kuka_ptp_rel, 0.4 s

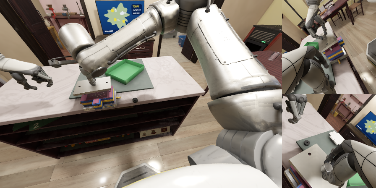R joints 112 37 -92 119 70 -71 101, 573 88 166, -1 0 -100, 98 20 -1, 18, tips 16 33 134, 26 69 135, 7 66 135, -11 47 60. L joints 76 79 -58 97 129 -76 -53, 606 319 158, 0 0 -100, -3 100 -1, 24, tips 15 -23 122, 17 -78 123, 7 -47 80, -11 -43 72. Torso joints 626. Base. Head -19 46. Camera 133 -24 466, 66 -22 -72, -32 -95 0

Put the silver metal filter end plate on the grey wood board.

R: PTP_REL {A1 -0.56, A2 -2.62, A3 -0.67, A4 -7.76, A5 0.86, A6 2.41, A7 -4.85}
R: GRIP(2.8)
R: SET_thumb({thumb_x -0.8, thumb_y -1.0, thumb_z 0.7})
R: SET_middle({middle_x -0.7, middle_y 0.6, middle_z 1.0})
L: PTP_REL {A1 0.01, A2 -0.04, A3 0.01, A4 -0.13, A5 0.02, A6 -0.08, A7 -0.06}
